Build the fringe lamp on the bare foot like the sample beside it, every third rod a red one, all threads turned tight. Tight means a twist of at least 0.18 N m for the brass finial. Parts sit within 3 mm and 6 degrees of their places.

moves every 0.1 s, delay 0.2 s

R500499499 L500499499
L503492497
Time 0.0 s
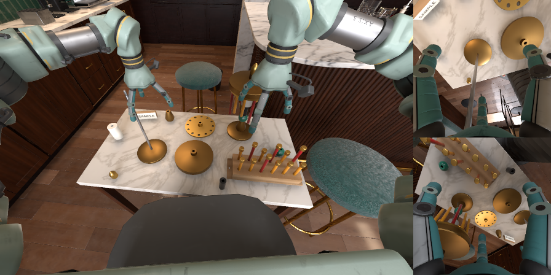C549 R540574340500600500400500494142t500418647i571541647m429541647e603532314 L445590367500600500600500507142t500582647i571459647m429459647e404531310

L507482495
L511470493
L512461492
L511451492
L507441493
L503433491
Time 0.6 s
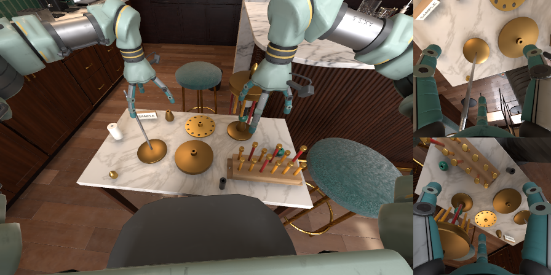C549 R540574340500600500400500494142t500418647i571541647m429541647e603532314 L448582366500600500600500507142t500582647i571459647m429459647e406525309

L497430487
L486437478
L472450467
L460466457
L451480451
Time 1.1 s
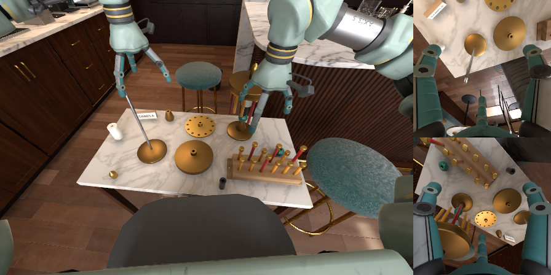C549 R540574340500600500400500494142t500418647i571541647m429541647e603532314 L448558361500600500600500507142t500582647i571459647m429459647e406510303

L448490448
L447498446
L449504446
L450510445
L453517446
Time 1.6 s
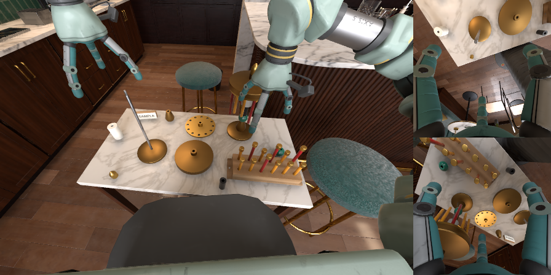C549 R540574340500600500400500494142t500418647i571541647m429541647e603532314 L430551343500600501600500507142t500582647i571459647m429459647e386509286

L455523446
L457528446
L459532447
L461535448
L463536449
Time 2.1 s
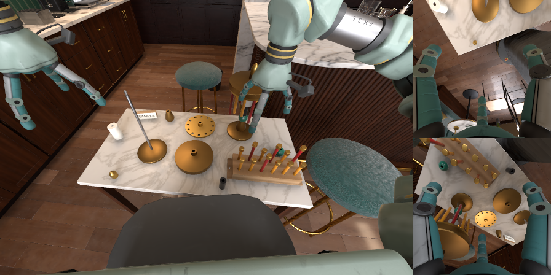C549 R540574340500600500400500494142t500418647i571541647m429541647e603532314 L411559322500600500600500507142t500582647i571459647m429459647e368518266

L467533454
L472528461
L481519472
R501499499
hold
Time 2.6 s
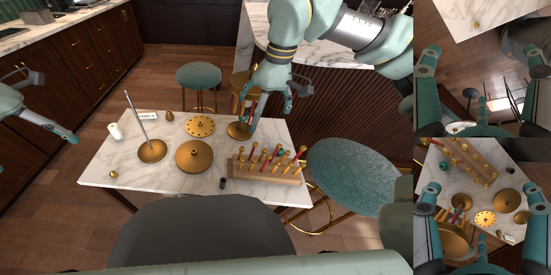C549 R540574340500600500400500494142t500418647i571541647m429541647e603532315 L398572305500600500600500507142t500582647i571459647m429459647e359533248

hold
L501499499
hold
hold
hold
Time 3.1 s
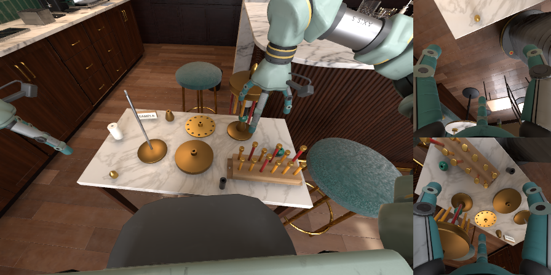C549 R540574340500600500400500494142t500418647i571541647m429541647e603532314 L396574302500600500600500507142t500582647i571459647m429459647e358534246

L501498499
L501497498
hold
L501497498
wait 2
B501501501
B504509504
B509523509
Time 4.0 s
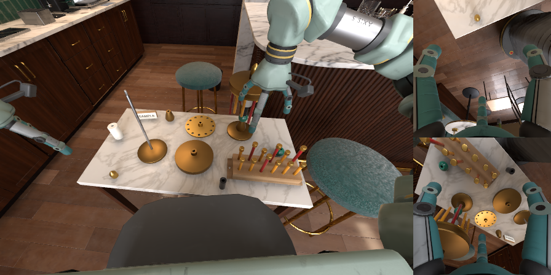C549 R540574340500600500400500494142t500418647i571541647m429541647e603532315 L396574302500600500600500507142t500582647i571459647m429459647e358534246

B515539514
B519549518
B521554521
L497500499 B521553521
B518545518
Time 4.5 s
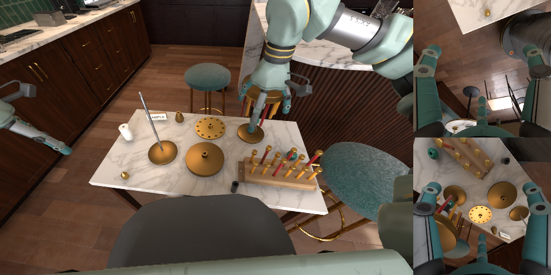C549 R539574341500600500400500493142t500418647i571541647m429541647e597532317 L395574302500600500600500507142t500582647i571459647m429459647e354534246

B513532512
B506515506
hold
hold
hold
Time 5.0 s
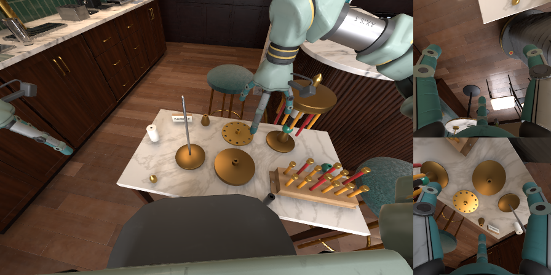C549 R542574340501600500400501494142t500418647i571541647m429541647e607532313 L398574301501600500600499507142t500582647i571459647m429459647e361533246

hold
hold
hold
hold
hold
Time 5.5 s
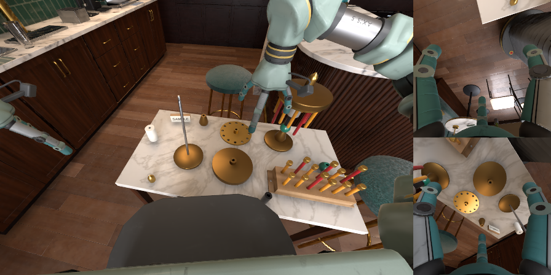C549 R540574340500600500400500494142t500418647i571541647m429541647e603532315 L396574302500600500600500507142t500582647i571459647m429459647e358534246

hold
hold
hold
hold
R495506508502496500500t500507500i494497500m506497500
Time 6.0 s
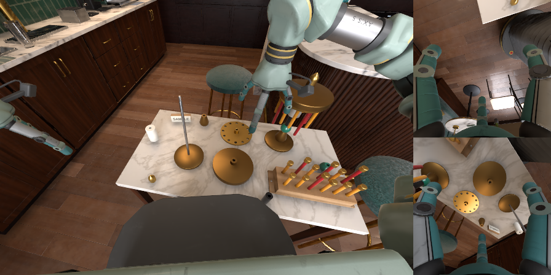C549 R540574340500600500400500494142t500418647i571541647m429541647e603532315 L396574302500600500600500507142t500582647i571459647m429459647e358534246

R489513517505492500500t500512500i490494500m510494500
R481523530508487500500t500511500i490494500m510494500
R474530539510483500500t500509499i491495499m509495499
R470534545511480500500t500506500i491495500m509495500
R468536548512479500500t500505500i490495500m510495500
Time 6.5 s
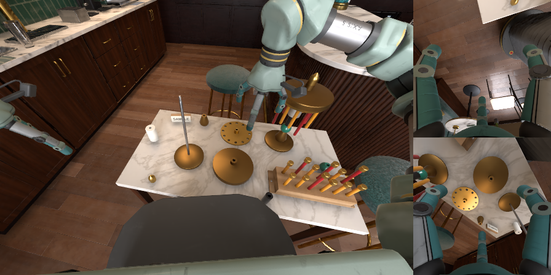C549 R536578346500600505401501485123t500430647i560535647m440535647e599535318 L396574302500600500600500507142t500582647i571459647m429459647e358534246

R468537548512479501500t500505500i490494500m510494500
R468537548513479501500t500507500i490494500m510494500
R468537549513478501500t500508500i490494500m510494500
R468537549513478501500t500508500i490494500m510494500
R468537549513478500500t500508500i490494500m510494500
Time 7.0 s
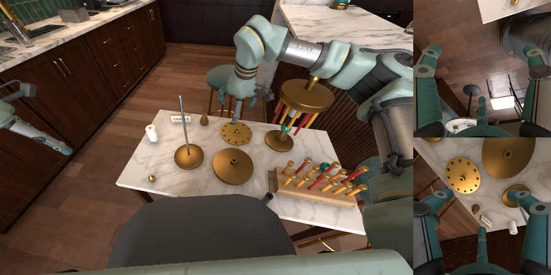C549 R523593365496598519409504459094t500440647i545526647m455526647e588544324 L396574302500600500600500507142t500582647i571459647m429459647e358534246

R468537549513479500500t500509500i490494500m510494500
R469537549513479500500t500509500i495497500m505497500
R469537549513479501500t500511500i496498500m504498500
R469537549513478501500i499499500m501499500
R470537548513479501500t500505499i491495498m509495498
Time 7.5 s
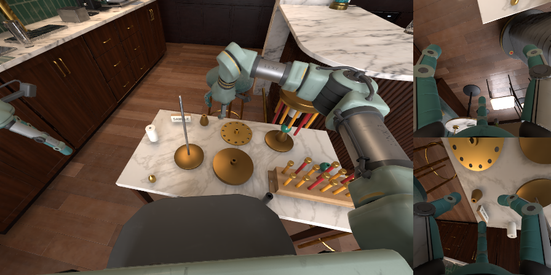C549 R510607385489594532424513436066t500454647i533519647m467519647e575555328 L396574302500600500600500507142t500582647i571459647m429459647e358534246

R473537542512481501500t500503500i499500500m501500500
R479536534510485501500t500506499i494497498m506497498
R486535523507490501500t500503500i503502500m497502500
R493532513
R498523505i504502501m496502501
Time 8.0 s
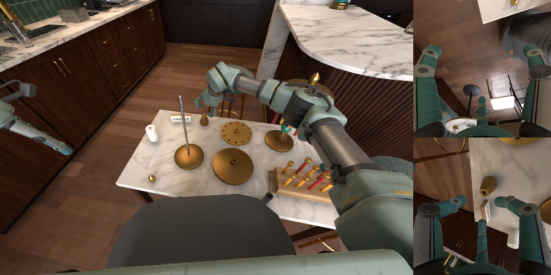C549 R499622402478589541443522421051t500464646i528516646m472516646e562567329 L396574302500600500600500507142t500582647i571459647m429459647e358534246

R500513501
hold
hold
hold
hold
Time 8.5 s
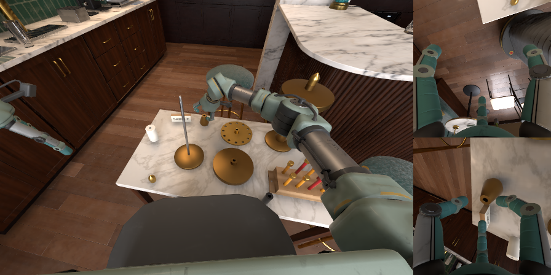C549 R498630404477588542445524420056t500464646i531518646m469518646e560571328 L396574302500600500600500507142t500582647i571459647m429459647e358534246

hold
hold
R501497498
R502496498
hold
R502497498
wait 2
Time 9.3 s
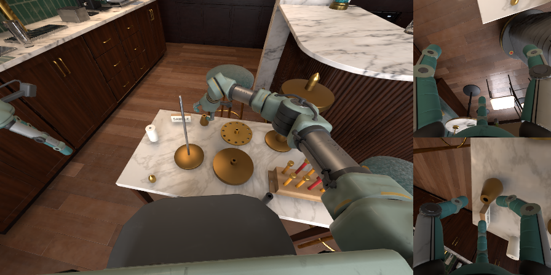C549 R498629404477587543445524420056t500464646i531518646m469518646e560571328 L396574302500600500600500507142t500582647i571459647m429459647e358534246

hold
R501509499
R501519499
R501530499
R501534500t500503500i497498500m503498500
R501535499t500504500i496497500m504497500
R501532499t500504500
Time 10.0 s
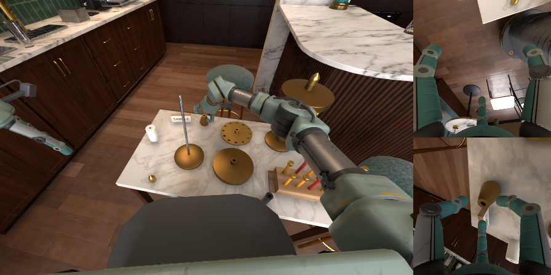C549 R498635404477588542445524420056t500464646i531518646m469518647e559575327 L396574302500600500600500507142t500582647i571459647m429459647e358534246

R501523499t500504500i496498500m504498500
R501513499t500504500i496498500m504498500
R501505499t500504500i496498500m504498500
R501502498t500499500i499499500m499500500
R501502498t500503499i496498498m505497498
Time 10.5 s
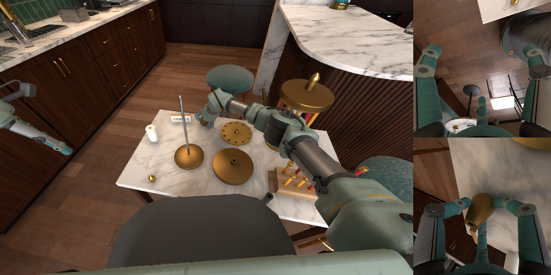C549 R498646405477587543445524420044t500470646i526515647m474515647e556580326 L396574302500600500600500507142t500582647i571459647m429459647e358534246

R501502499t500507498i491495497m510494497
R501501499t500511497i489494496m514492495
hold
hold
R501487498
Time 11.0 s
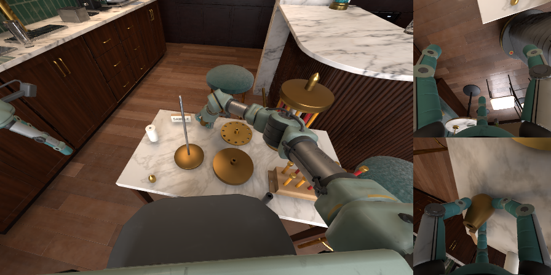C549 R498646405477587543445524420042t500470646i524513646m474515646e555580326 L396574302500600500600500507142t500582647i571459647m429459647e358534246

R501472497
R500451495
R498434491500499500500m511491495
R497426484500498500500
R495424478500496500500
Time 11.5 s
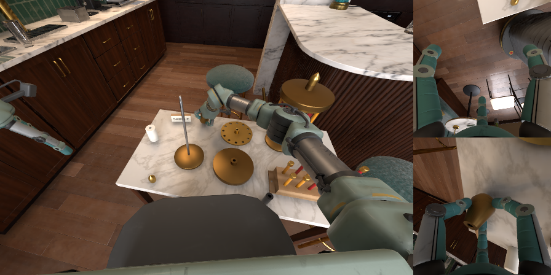C549 R497636404477587543445524420042t500471646i524514646m475516646e559574327 L396574302500600500600500507142t500582647i571459647m429459647e358534246

R493427472500492500500
R492430466500489500500
R491432462500488500500
R490433460500488500500
R489434459500488500500m511490495
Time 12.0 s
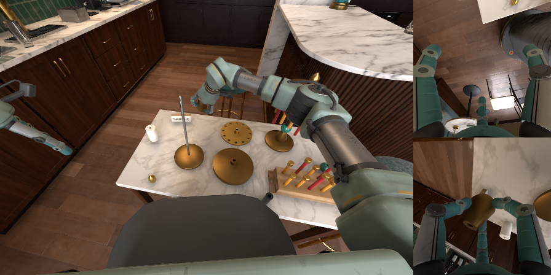C549 R494608394473587540453525415042t500471646i524514646m475515646e569558329 L396574302500600500600500507142t500582647i571459647m429459647e358534246

R489434459499488500500
R489435458499489500500
R490435458499489500500
R490435458500489500500
R489434458500489500500
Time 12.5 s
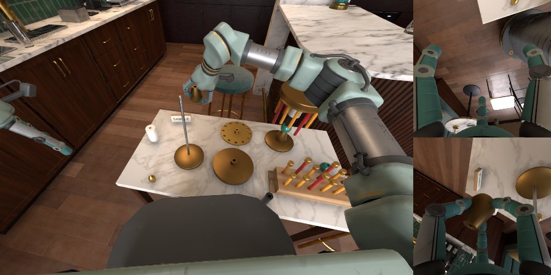C549 R490584378467588535466524409042t500470646i524514646m475515646e573543328 L396574302500600500600500507142t500582647i571459647m429459647e358534246

R489434458500489500500
R489435458500488500500
R489435458500488500500
R489439458500488500500
R490455459499489500500
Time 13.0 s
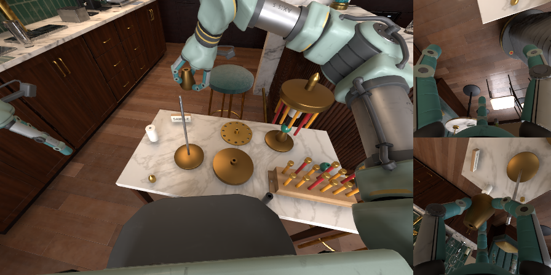C549 R485559362462588530481524405042t500470646i524514646m475515646e572527325 L396574302500600500600500507142t500582647i571459647m429459647e358534246

R491477462499490500500
R494502472m511489495
R497519483500496501500
R499520493500498501500
R501513497
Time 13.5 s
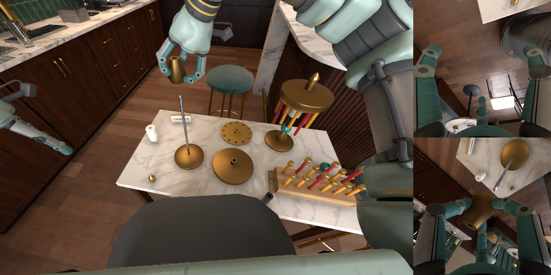C549 R481551350459588525492524403042t500470647i524514646m474514646e571521324 L396574302500600500600500507142t500582647i571459647m429459647e358534246

hold
hold
hold
hold
hold
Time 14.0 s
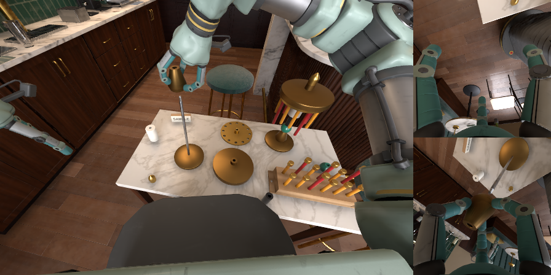C549 R481554349459588525493524403042t500470647i523513646m474514646e572524325 L396574302500600500600500507142t500582647i571459647m429459647e358534246

hold
hold
R502499499
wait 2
R501499499t500511496i491495497
R501501499
R501504499501500500500
R502506499
R502506499
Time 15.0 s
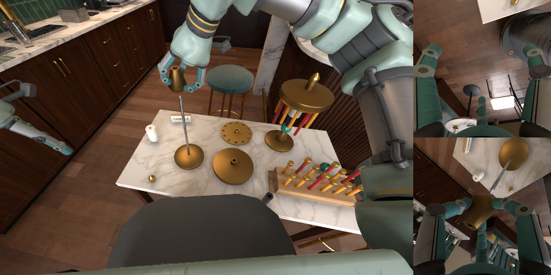C549 R481555349459588525493524403042t500470646i524514646m474514646e572525325 L396574302500600500600500507142t500582647i571459647m429459647e358534246

R502506499501500501500
R502506499
R502506499501500501500
R502506499
R501506498501500500500
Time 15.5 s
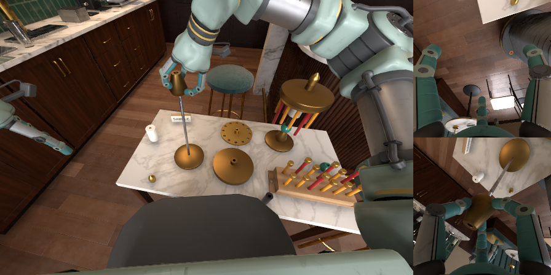C549 R481558349458587526493525403042t500470646i523514646m474514646e573527325 L396574302500600500600500507142t500582647i571459647m429459647e358534246

R501506498
R501506498501500500500i492495497
R501505499
R502505499
R502505499
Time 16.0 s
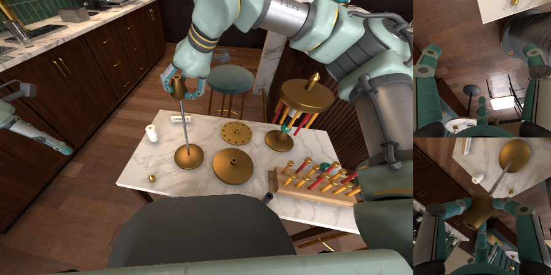C549 R481562349458587527493526404042t500470646i524514646m474514646e574529326 L396574302500600500600500507142t500582647i571459647m429459647e358534246

R502506498
R501506498
R501506499
R501506499
R501506499
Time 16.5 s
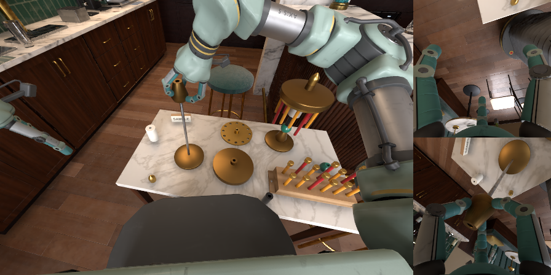C549 R481564349458587527493526404042t500470646i524514646m474514646e574531326 L396574302500600500600500507142t500582647i571459647m429459647e358534246

R502505498
hold
hold
R501499499i493495497
hold
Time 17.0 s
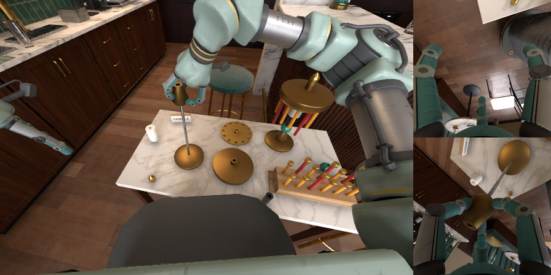C549 R482567349458587527493526404042t500470646i524514646m474514646e574532326 L396574302500600500600500507142t500582647i571459647m429459647e358534246

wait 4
R501497498
hold
hold
R501511498
R501526499
R501544499
R501554499500500501500
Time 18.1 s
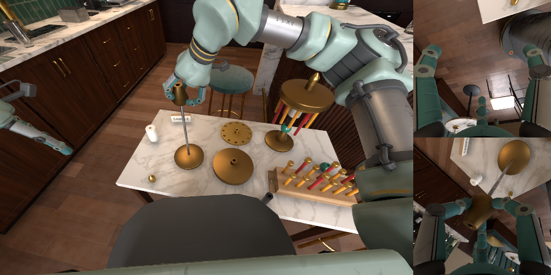C549 R481568349458587527493526404042t500470646i524513646m474514646e574534327 L396574302500600500600500507142t500582647i571459647m429459647e358534246

R500560498
R500561499
R500562498
R500562498
R500563498
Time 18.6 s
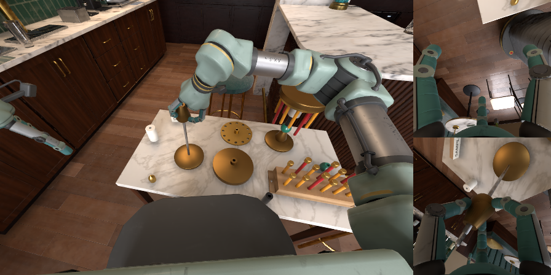C549 R481589349458587527492526404042t500470646i524513646m474514646e576549328 L396574302500600500600500507142t500582647i571459647m429459647e358534246

R500562499
R500562499i493497498
R500562499
R500563499
R500562498
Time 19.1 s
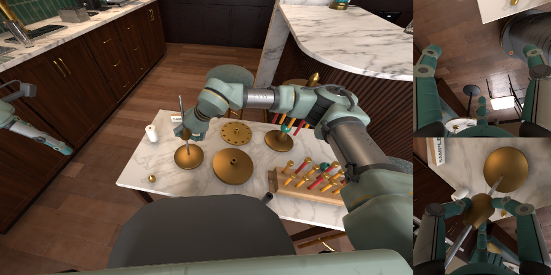C549 R481614349458587527492526404042t500470646i524513646m475514646e576566327 L396574302500600500600500507142t500582647i571459647m429459647e358534246

R500555498
R500546498
R500533499
R500524499t500508497i495497498m508492497
Rt500503499i498499499m502497499
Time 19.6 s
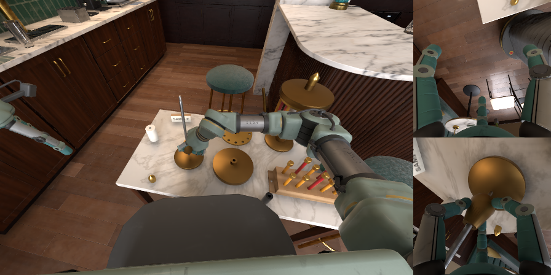C549 R481636349458587527492526404042t500470646i524513646m475514646e576580323 L396574302500600500600500507142t500582647i571459647m429459647e358534246

R500505499t500499500i501500500m499500500
Rt500498500i502501500m498501500
Rt500497500i502502500m497501500
Rt500496500i503503500m496502500
Rt500495500i506505500m495503500
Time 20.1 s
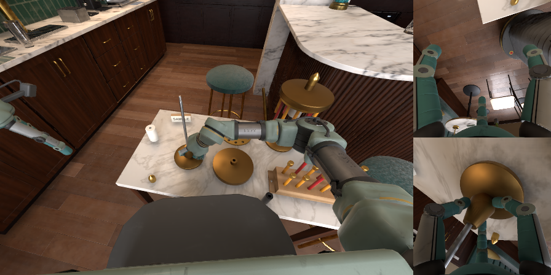C549 R481641349458586527492526404046t500468647i527514646m473515646e575583322 L396574302500600500600500507142t500582647i571459647m429459647e358534246

Rt500497500i505504500
Ri503502500
hold
hold
R503487498
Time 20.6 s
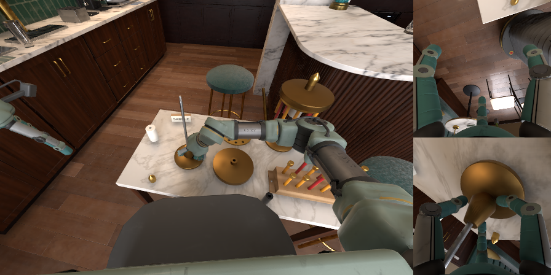C549 R481640349458586527492526404058t500463647i532518646m468518646e575583322 L396574302500600500600500507142t500582647i571459647m429459647e358534246

R505474496e505482505
R509456494e509471507
R512444492e513462508
R519438490
R526438488t500503500i497498500m503499500
R537448485t500503499i496498499m504498499
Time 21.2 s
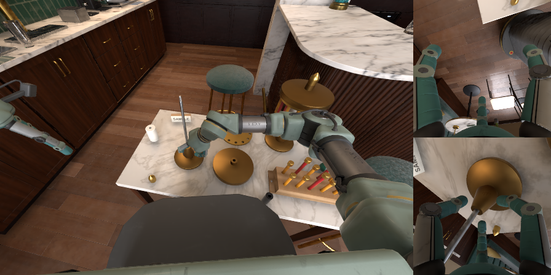C549 R484628348458586527492526404058t500463647i532518646m468518646e580572325 L396574302500600500600500507142t500582647i571459647m429459647e358534246

R548461483t500503500i498499500m502499500
R556482482t500503499i496498499m504498499
R561501482t500501501i500500501m500500501
R560519482t500502500i496498500m504498500
R557528484t500499501i501501501m499501501e551513464
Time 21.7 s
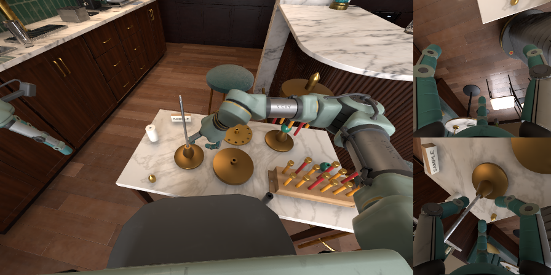C549 R499612343458586527492526404049t500467646i528516646m472516646e597563319 L396574302500600500600500507142t500582647i571459647m429459647e358534246

R547529486t500499500
R537525489
R523516492
R513508496m499500500
hold
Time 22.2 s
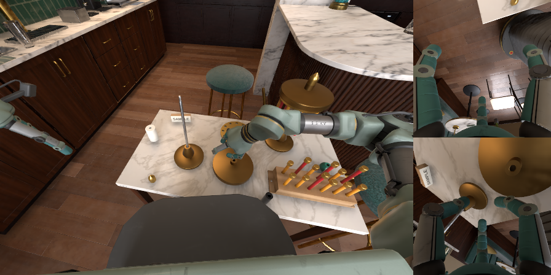C549 R518622337457586527492526404051t500466647i529517647m471517647e613568308 L396574302500600500600500507142t500582647i571459647m429459647e358534246

hold
hold
B500499500
B497491499
B494478499
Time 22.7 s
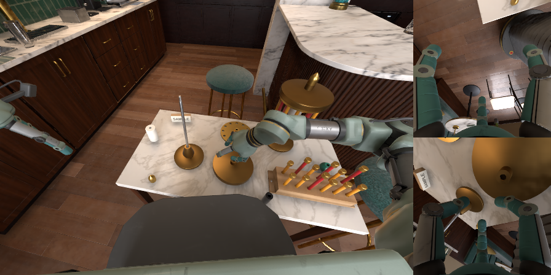C549 R520623337458586527492526404051t500466647i529517647m471517647e614569307 L396574302500600500600500507142t500582647i571459647m429459647e358534246

B491467498
B491467498
B493478498
hold
hold
